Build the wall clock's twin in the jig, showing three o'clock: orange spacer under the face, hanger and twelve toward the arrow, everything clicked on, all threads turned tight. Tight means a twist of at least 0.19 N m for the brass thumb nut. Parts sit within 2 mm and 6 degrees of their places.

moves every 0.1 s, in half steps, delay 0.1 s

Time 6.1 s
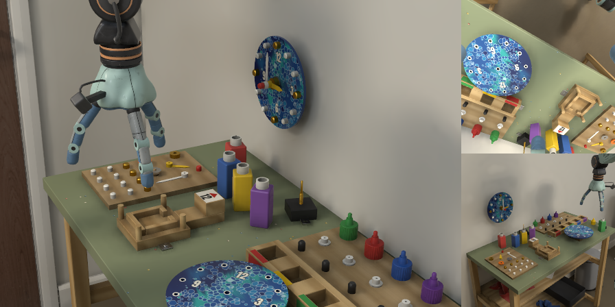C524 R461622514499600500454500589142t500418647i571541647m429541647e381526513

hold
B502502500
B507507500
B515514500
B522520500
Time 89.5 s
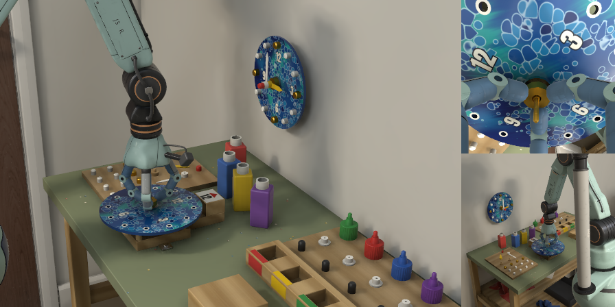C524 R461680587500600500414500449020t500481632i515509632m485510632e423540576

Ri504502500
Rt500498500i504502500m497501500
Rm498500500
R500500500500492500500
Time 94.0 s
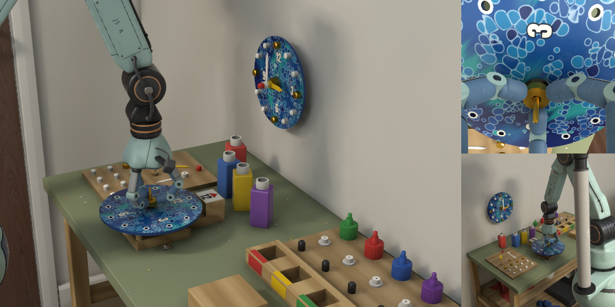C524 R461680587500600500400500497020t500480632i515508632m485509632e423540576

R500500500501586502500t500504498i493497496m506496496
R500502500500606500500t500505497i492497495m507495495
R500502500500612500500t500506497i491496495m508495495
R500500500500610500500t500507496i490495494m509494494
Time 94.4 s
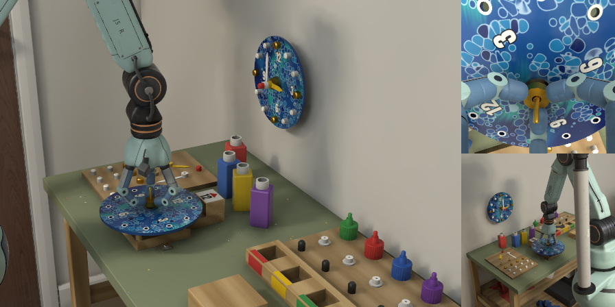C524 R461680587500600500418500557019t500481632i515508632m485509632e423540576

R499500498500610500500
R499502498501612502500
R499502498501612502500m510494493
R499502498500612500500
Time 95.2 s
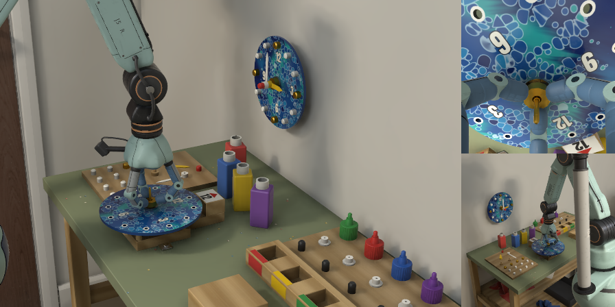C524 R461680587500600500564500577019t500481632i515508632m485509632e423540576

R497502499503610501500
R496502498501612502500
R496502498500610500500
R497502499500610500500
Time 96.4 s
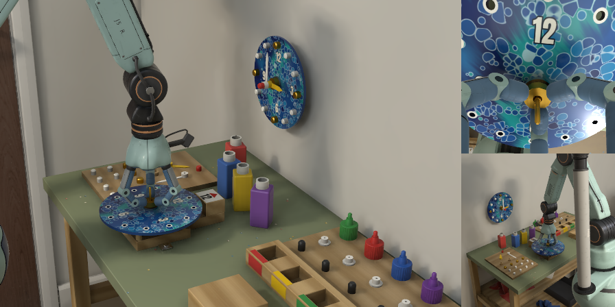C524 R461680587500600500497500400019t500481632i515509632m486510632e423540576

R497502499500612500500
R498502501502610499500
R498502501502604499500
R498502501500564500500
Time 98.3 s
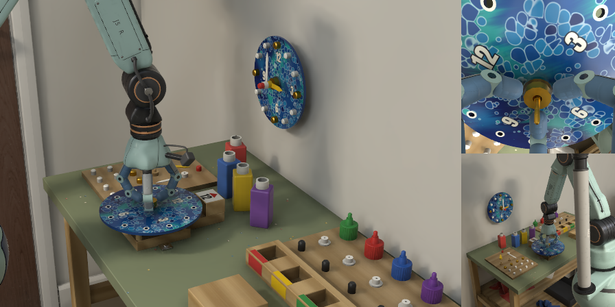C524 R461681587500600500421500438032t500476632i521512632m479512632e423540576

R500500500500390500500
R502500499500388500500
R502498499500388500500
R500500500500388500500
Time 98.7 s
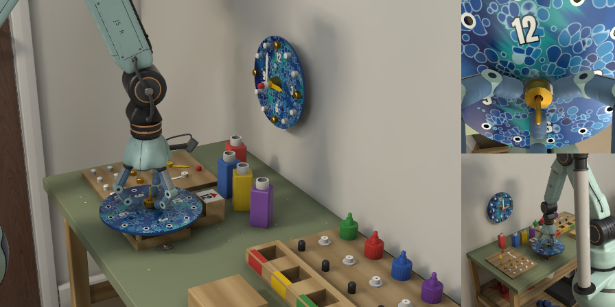C524 R461681587500600500490500400032t500476633i521512633m479512633e423540576

R500500500500388500500
R500500500500390500500
R500500500500390500500
R500500500500390500500
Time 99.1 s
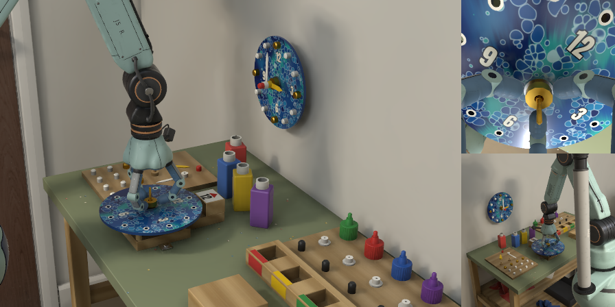C524 R461681587500600500567500426032t500476633i521512633m479512633e423540576

R500500500500390500500
R500500500499390498500
R500500500499390498500
R500500500498390501500
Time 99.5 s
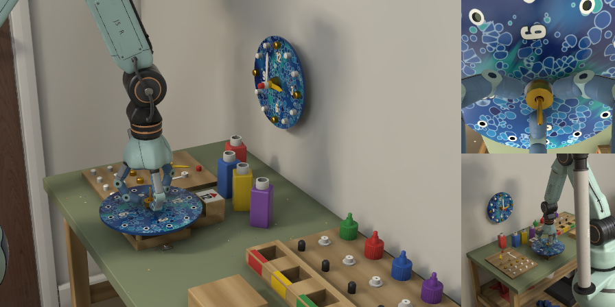C524 R461681587500600500600500499032t500476633i521512633m479512633e423540576

R500500500498390501500
R500500500500388500500
R500500500500390500500
R500500500500390500500
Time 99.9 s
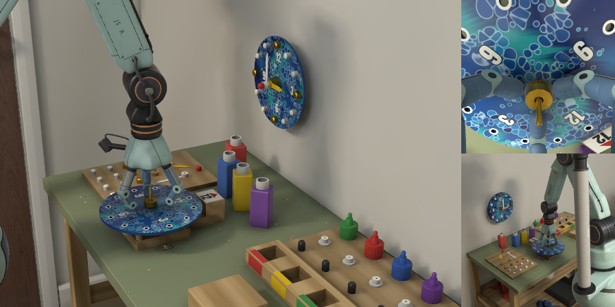C524 R461681587500600500568500574032t500476633i521512633m479512633e423540576

R500500500500390500500
R500500500499390498500
R500500500499388498500
R500500500498390501500
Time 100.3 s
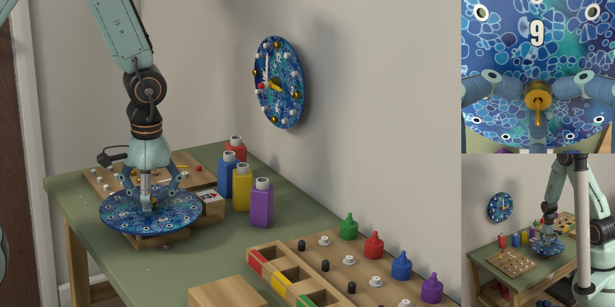C524 R461681587500600500491500600032t500476633i521512633m479512633e423540576

R500500500498388501500
R500500500500390500500
R500500500500390500500
R500500500499390498500
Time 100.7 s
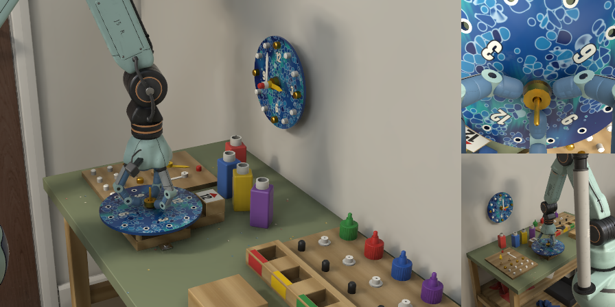C524 R461681587499600500421500561032t500476633i521512633m479512633e423540576

R500500500499398498500
R500500500500436500500
hold
R500500500500496500500
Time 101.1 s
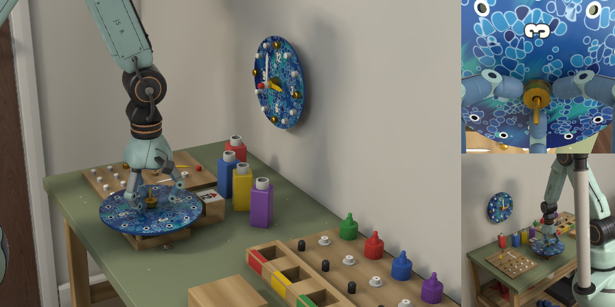C524 R461680587500600500400500497032t500476633i521512633m479512633e423540576

Rt500505500i495497500m504498500
hold
Rt500505500i495497500m504498500
Rt500499500i495497500m504498500
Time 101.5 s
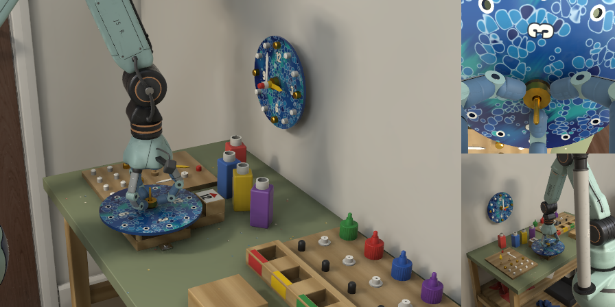C524 R461680587500600500400500495025t500479633i518510633m482511633e423540576

Ri495497500m504498500
Rt500501499i498499498m502499499
Rt500505497i494497495m506497496
Rt500508495i490495492m509495493
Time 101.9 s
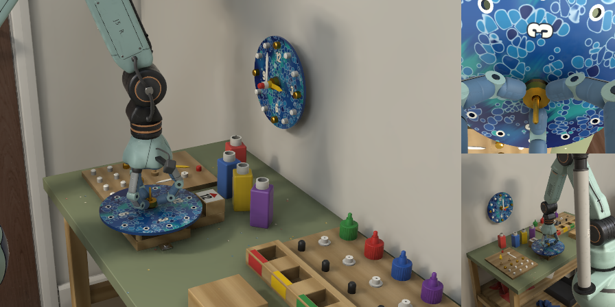C524 R461680587500600500400500495022t500479633i515508634m484509633e423540576

R500500500500508500500t500507496
R500500500500546500500i491495494
R500500500500588500500
R500500500500606500500i490495493m509495494
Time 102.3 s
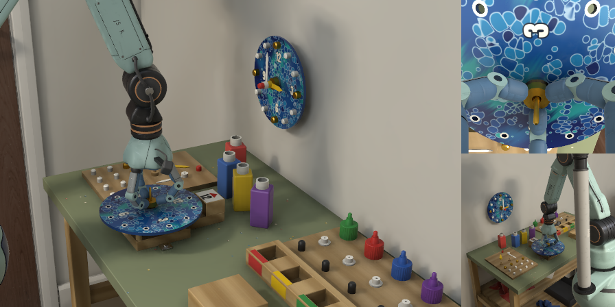C524 R461681587500600500400500510020t500481632i514508632m485509632e423540576

R500500500500610500500t500507496i490494493m510495494
R499500498502612499500
R499500498502610499500
R499500498501612502500
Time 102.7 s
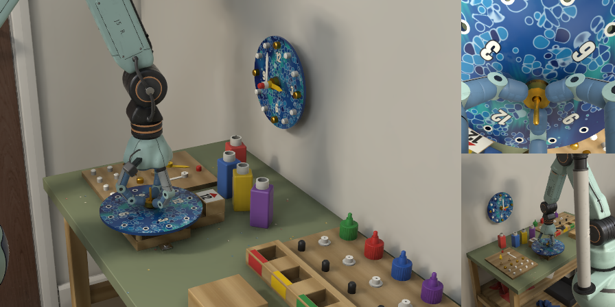C524 R461681587500600500438500579019t500481632i514508632m485509632e423540576

R499500498501610502500
R499502498500612500500
R497500499500610500500
R497500499501610502500
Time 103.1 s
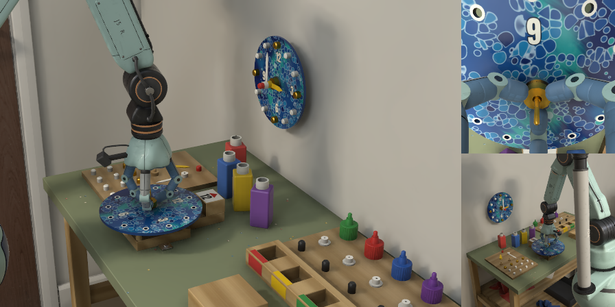C524 R461681587500600500517500599019t500481632i515508632m485509632e423540576

R497502499503610501500
R497502499500610500500
R497502499500612500500
R497502499500612500500
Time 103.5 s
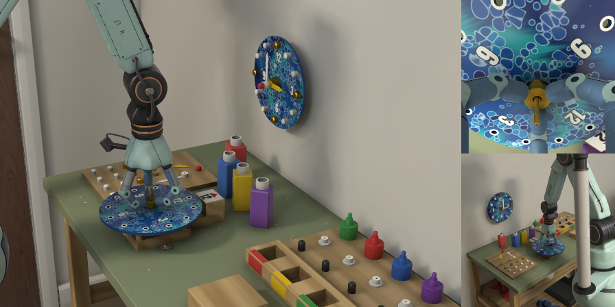C524 R461681587500600500584500555019t500481632i515508632m485510632e423540576

R497500499500612500500i489495494
R497500499501610502500
R497502499502610499500
R497502499500612500500
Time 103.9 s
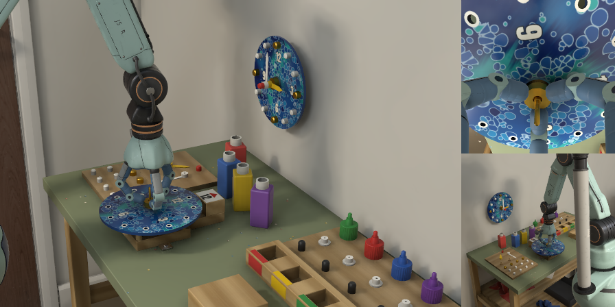C524 R461681587500600500597500475019t500481632i515508632m485510632e423540576

R497500499500610500500
R497500499500612500500
R497500499500610500500
R497502499502610499500
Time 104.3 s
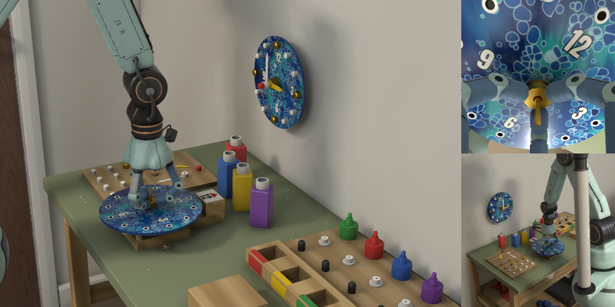C524 R461681587500600500547500412019t500481632i515509633m485510632e423540576

R498502501502610499500
R498500501501610502500
R498500501501610502500
R498502501500612500500
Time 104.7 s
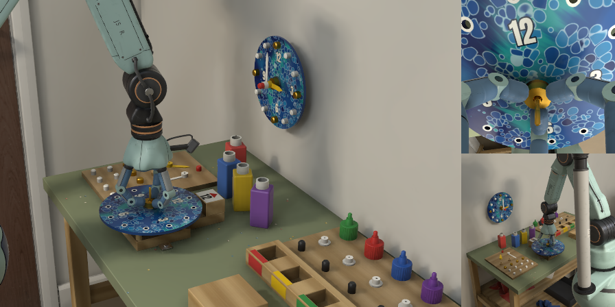C524 R461681587500600500477500403019t500481632i515508633m485510632e424540576

R498500501500604500500
R498500501500564500500
R500502500500524500500i488496493
hold
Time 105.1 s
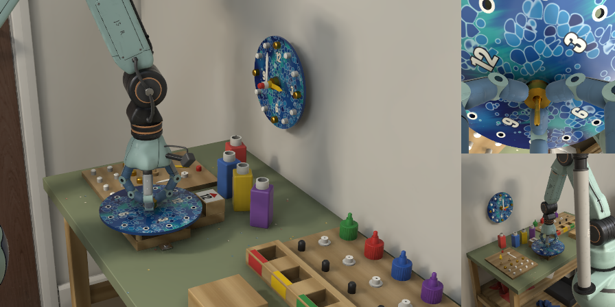C524 R461681587500600500414500448019t500481632i515508633m485510632e423540576

hold
Rt500503498i494498497m505497497
Rt500499500i500499500m501500500
Rt500498500i502501500m498501500
R500500500t500496500i503502500m496502500
Rt500495500i506504500m495503500
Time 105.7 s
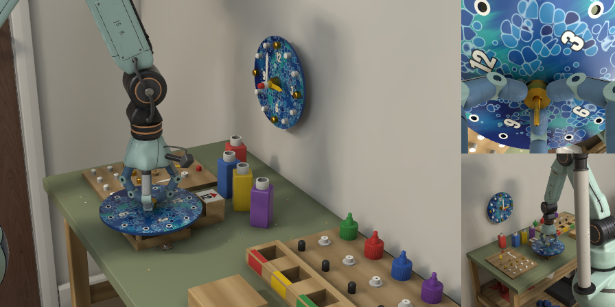C524 R461681587500600500414500450022t500480632i516509633m484510632e424540576

hold
Rt500499501i503502500
hold
R500500500500476500500m499500500
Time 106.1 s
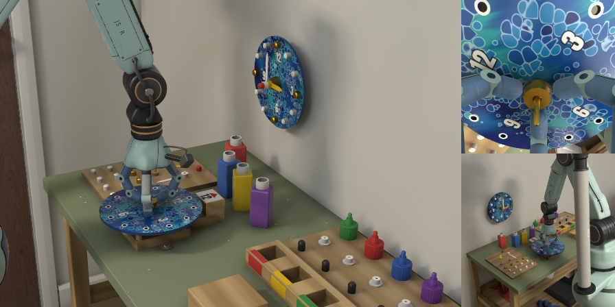C524 R461681587500600500414500449033t500475632i521512633m479513632e424540576

R500500500500432500500
R500500500500402500500
R500500500500392500500
R500500500500388500500
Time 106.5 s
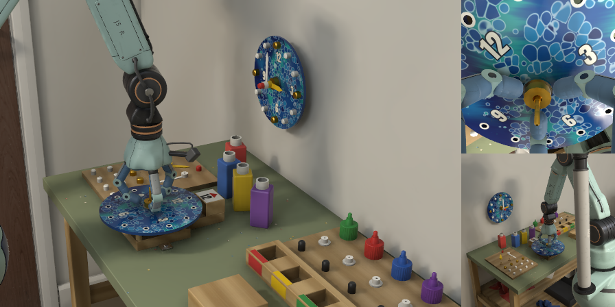C524 R461681587500600500443500418033t500476633i521512633m479513632e424540576

R500500500500388500500
R500500500499390498500
R500500500499390498500
R500500500500390500500
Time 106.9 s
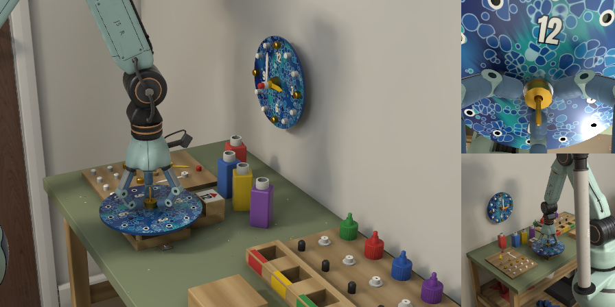C524 R461681587500600500522500403033t500476633i521512633m479513632e424540576

R500500500498390501500
R500500500498390501500
R500500500500390500500
R500500500500388500500
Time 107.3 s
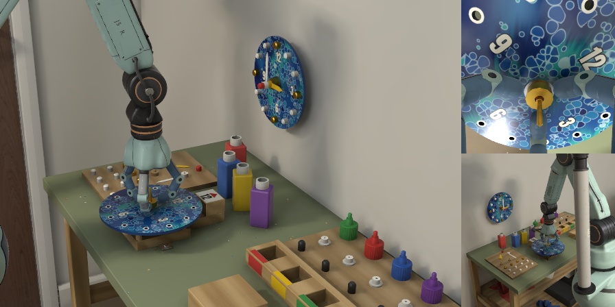C524 R461681587500600500587500450033t500476633i521512633m479513632e423540576

R500500500500390500500
R500500500500390500500
R500500500500390500500
R500500500500390500500
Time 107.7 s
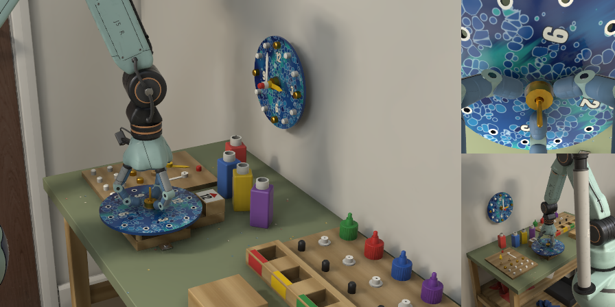C524 R461681587500600500595500531033t500476633i521512633m479513632e423540576

R500500500498390501500
R500500500497390499500
R500500500499390498500
R500500500500388500500
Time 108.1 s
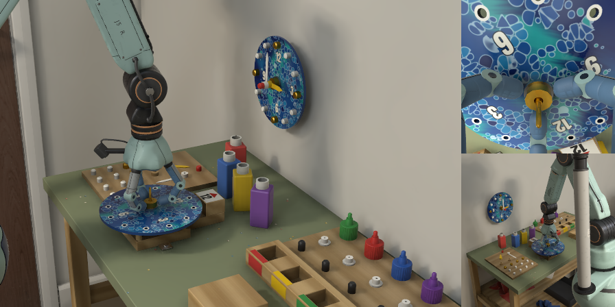C524 R461681587500600500543500590033t500476633i521512633m479513632e424540576

R500500500500390500500
R500500500500390500500
R500500500500390500500
R500500500498390501500
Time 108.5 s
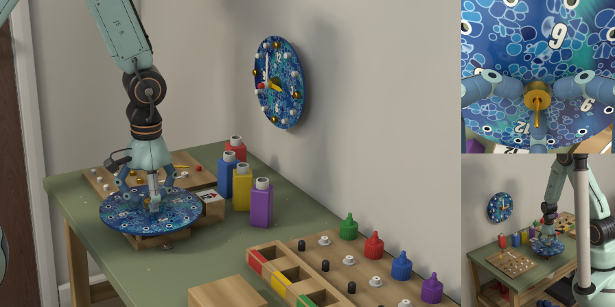C524 R461681587500600500462500593033t500476633i521512633m479513632e423540576

R500500500499388498500
R500500500499388498500
R500500500500390500500
R500500500500414500500
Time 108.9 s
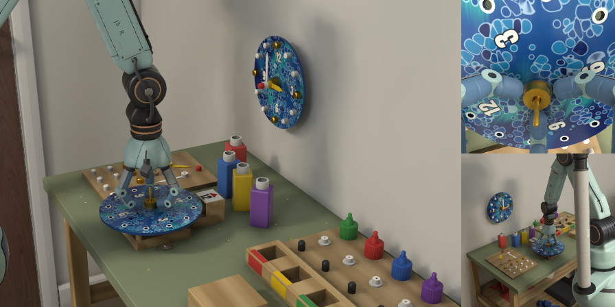C524 R461681587500600500406500535033t500476633i521512633m479513632e423540576

R500500500500458500500
hold
hold
Rt500505500i495497500m504497500
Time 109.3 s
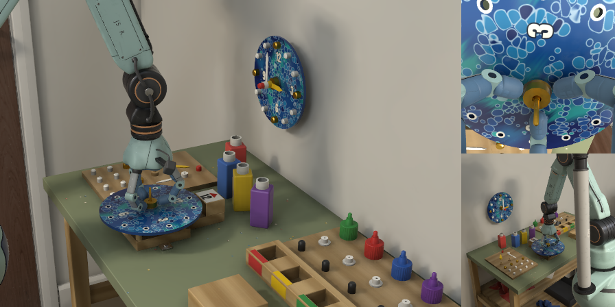C524 R461681587500600500400500496033t500476633i521512633m479513632e424540576

hold
Rt500504500i495497500m504498500
Rt500499500i495497500m504498500
Ri495497499m504498500
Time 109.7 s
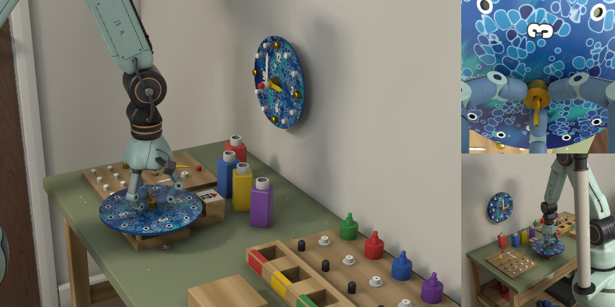C524 R461681587500600500400500496024t500480633i517510633m482510632e424540576

Ri500500499m504498500
Rt500504498i494496496m505497497
Rt500514492i482490486m516491487
Rt500519487i476486478m522487479
Rt500517488i477487479m522488480
R500500500500524500500
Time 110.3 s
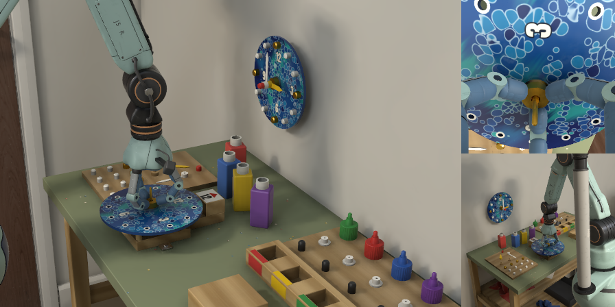C524 R461681587500600500400500496019t500480632i514508632m485509632e424540576

R500500500500566500500
R500500500500594500500
R500500500500604500500t500518487i475486477m523486478
R499500498500606500500t500520485i473485474m525485475
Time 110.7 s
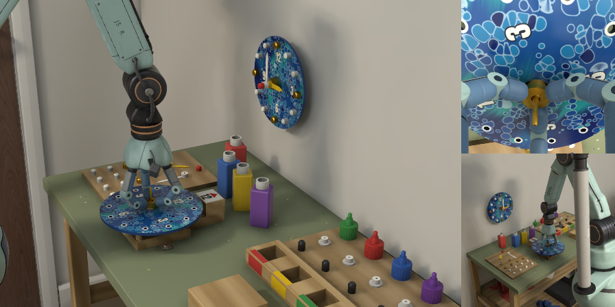C524 R461681587500600500407500537019t500481632i515508632m486509632e424540576

R499500498500606500500t500522483i471484470m527484471
R499500498500606500500t500523482i470483468m528483469
R499502498500606500500
R499502498501606502500
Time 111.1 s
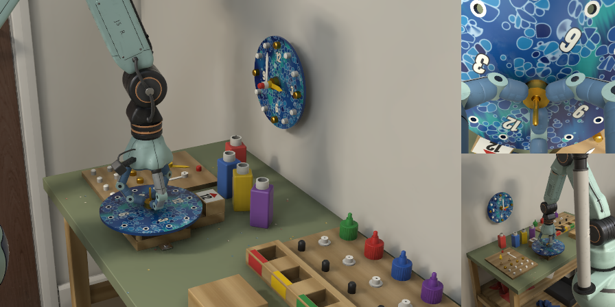C524 R461681587500600500461500592019t500481632i515508632m486509632e423540576

R499502498503608501500
R496502498500608500500
R496500498500606500500
R496502498500604500500
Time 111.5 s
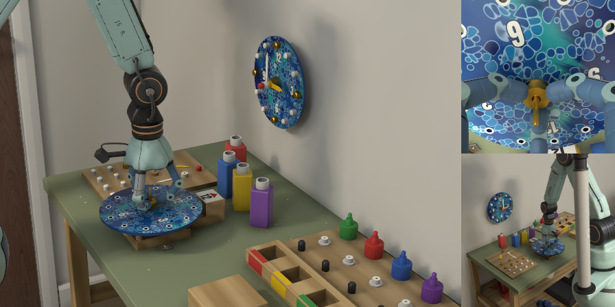C524 R461681587500600500539500592019t500481632i515508632m486509632e424540576

R496502498500608500500
R496502500501606502500
R496502500501606502500
R495502498500584500500i469483467
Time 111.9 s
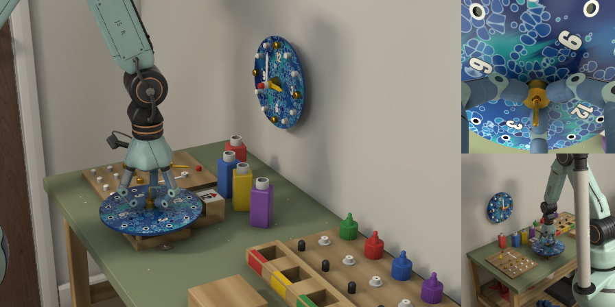C524 R461681587500600500593500537019t500481632i515509632m486510632e424540576

R495502498500540500500
hold
hold
R495502498500524500500
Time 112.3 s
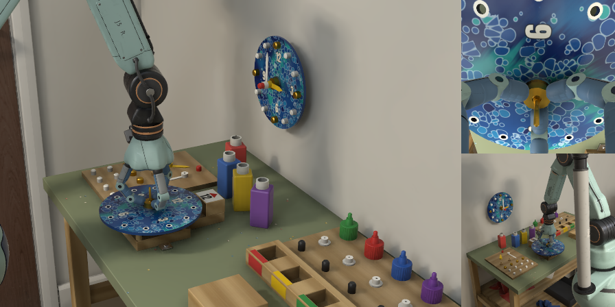C524 R461681587500600500600500500019t500482632i515509633m486510632e424540576

R495502498500550500500
R496500500500560500500
R496500500501560502500
R496502500501558502500
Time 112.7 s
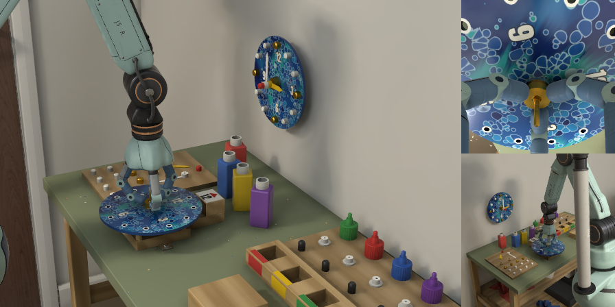C524 R461681587501600500596500471019t500482632i515509633m486510632e424540576

R496502500498556501500
R496500500498536501500
hold
Ri469484466
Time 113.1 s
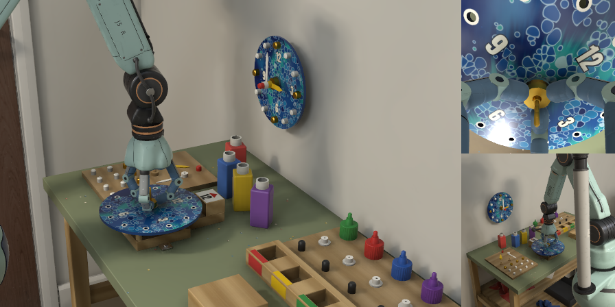C524 R461681587500600500579500438019t500482632i515509633m486510632e424540576

hold
R496500500500504500500
R496500500500526500500
R496500500500548500500
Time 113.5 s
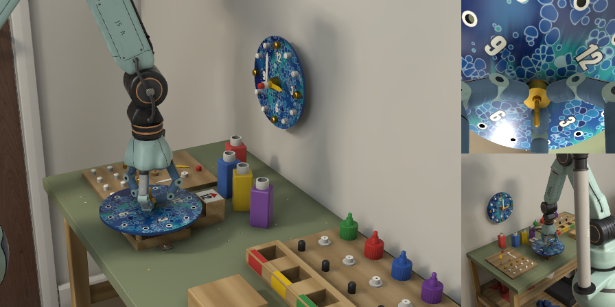C524 R461681587500600500578500437019t500482632i515509633m486510632e424540576

R496500500501558502500
R497500502501562502500
R497500502500562500500
R497500502500558500500
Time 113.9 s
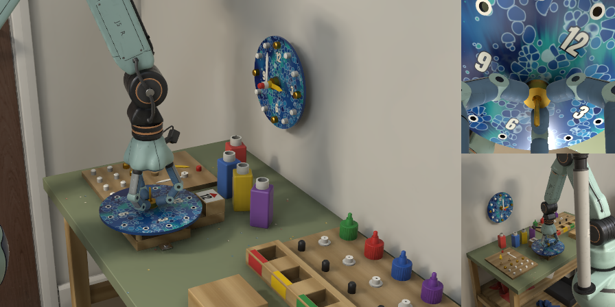C524 R461681587500600500551500414019t500482632i515509633m486510632e424540576

R497500502500538500500
Ri467486466m527480469
hold
hold
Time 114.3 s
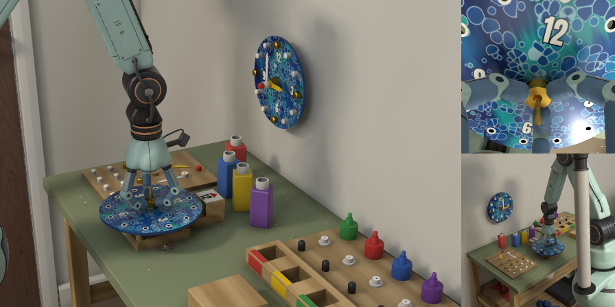C524 R461681587500600500520500402019t500482632i516508633m487511632e424540576

R498502501500524500500
R498502501500544500500
R498500501501542502500
R498500501501532502500
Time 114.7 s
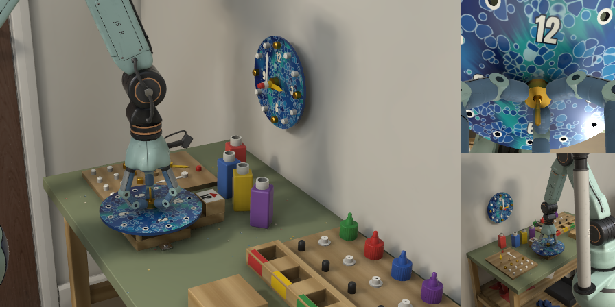C524 R461681587500600500509500400019t500482632i516508633m487511632e424540576

R498502501500518500500i465488465m524478469
hold
hold
Rt500517487i470488473m521483477
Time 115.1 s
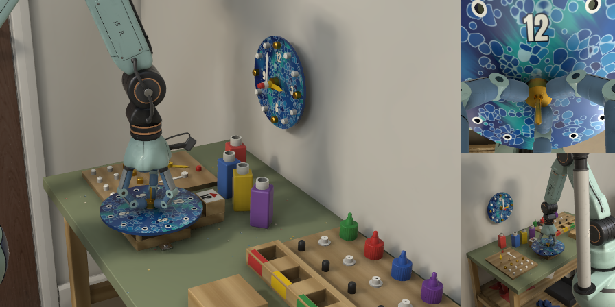C524 R461681587500600500491500400020t500482632i517507633m489512632e424540576

Rt500506496i488496493m508492494
Rt500499500i500500501m499500500
Rt500497500i502502500m497502500
Rt500495500i504503500m495503500
Rt500493500i505505499m490502500
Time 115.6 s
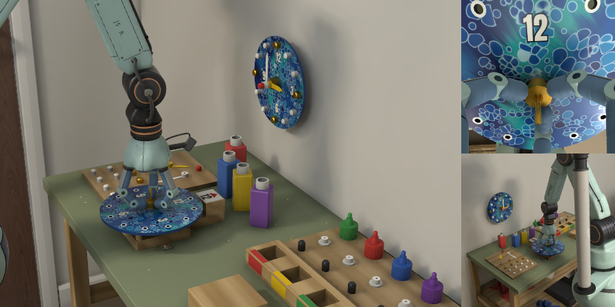C524 R461681587500600500491500400021t500481632i518507634m489513632e424540576

Rt500496500i503504499m492500500
Rt500499500i501502499m495499500
R500498500500494500500i499501500m498498500
R501498502500460500500t500501500
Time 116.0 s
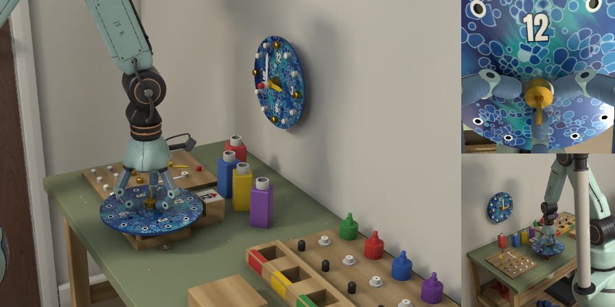C524 R461681587500600500490500400034t500474632i522512632m479514632e424540576

R500500500500422500500
R500502500498402501500
R500500500498400501500
R500500500500400500500
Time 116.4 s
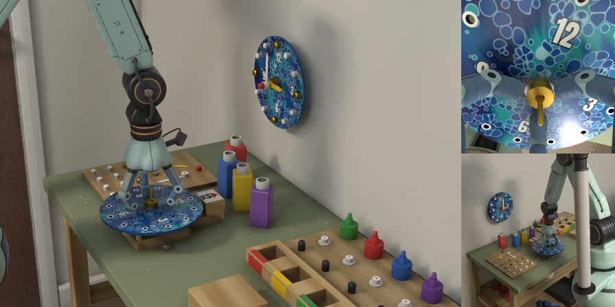C524 R461681587500600500538500408033t500475632i522512633m479512632e424540576

R502500499500400500500
R500500500500400500500
R500500500500400500500
R500500500500400500500
